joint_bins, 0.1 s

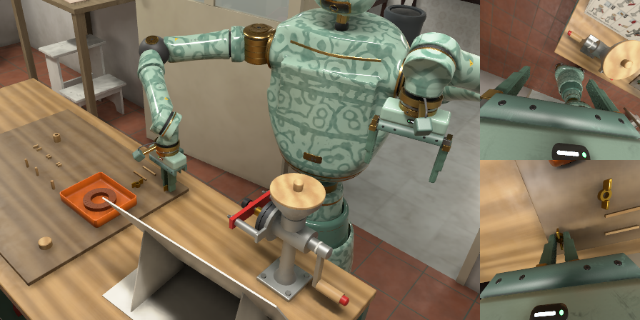R joints 89 64 -102 109 -125 87 38, 436 -332 34, 0 0 -100, -30 -95 0, 15. L joints 127 38 -95 73 163 -140 92, 528 266 379, 0 0 -100, 0 -100 0, 110. Torso joints 329. Base. Camera 1316 300 879, -74 -35 -57, -45 89 4

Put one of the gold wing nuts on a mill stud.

127 132 134 133 135 122 128 0 128 128 128 128 128 128 128 255 128 128 128 128
